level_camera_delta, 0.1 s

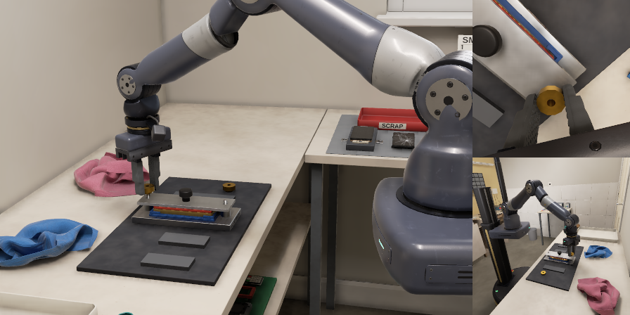R -198 480 1267, 0 100 0, -69 0 -72, 28. Base. Camera 557, -1 32 95, 100 2 0

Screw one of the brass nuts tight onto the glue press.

R500505500500500500489 B500500500
